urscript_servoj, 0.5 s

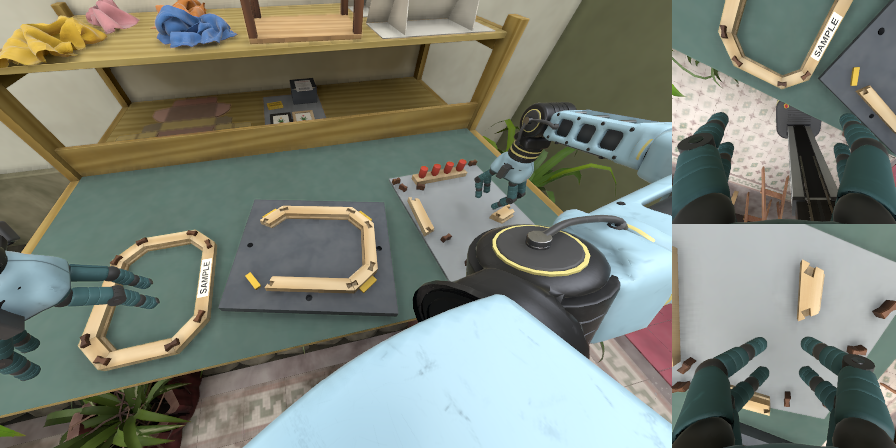R joints 66 116 -88 84 -77 73 -28, 208 -680 958, 0 1 -100, -99 11 0, 34, tips 19 -25 131, 19 25 131, -19 25 131, -19 -25 131. L joints 104 49 -86 120 -74 98 -18, 384 146 1107, 0 0 -100, 0 -100 0, 112, tips 19 66 131, 19 -66 131, -19 -66 131, -19 66 131. Torso joints 738. Base. Head -39 52. Camera 111 -49 1431, 48 -39 -79, -62 -78 0
servoj([1.1587, 2.0316, -1.5344, 1.4653, -1.3419, 1.2675, -0.4941]) # right
rq_move(177) # right
set_thumb([0.019, -0.025, 0.131]) # right
set_index([0.019, 0.025, 0.131]) # right
set_middle([-0.019, 0.025, 0.131]) # right
set_ring([-0.019, -0.025, 0.131]) # right
servoj([1.8198, 0.8553, -1.5010, 2.0901, -1.2988, 1.7098, -0.3109]) # left
rq_move(0) # left
set_thumb([0.019, 0.066, 0.131]) # left
set_index([0.019, -0.066, 0.131]) # left
set_middle([-0.019, -0.066, 0.131]) # left
set_ring([-0.019, 0.066, 0.131]) # left
set_torso([0.738])
set_base([0.000, 0.000, 0.0000])
set_head([-0.6733, 0.9021])

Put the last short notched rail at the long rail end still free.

servoj([1.1947, 1.9377, -1.7109, 1.1272, -1.2195, 1.1929, -0.7607]) # right
rq_move(178) # right
set_thumb([0.019, -0.024, 0.131]) # right
servoj([1.8183, 0.8572, -1.5023, 2.0910, -1.3008, 1.7089, -0.3124]) # left
set_base([0.000, 0.000, 0.0002])
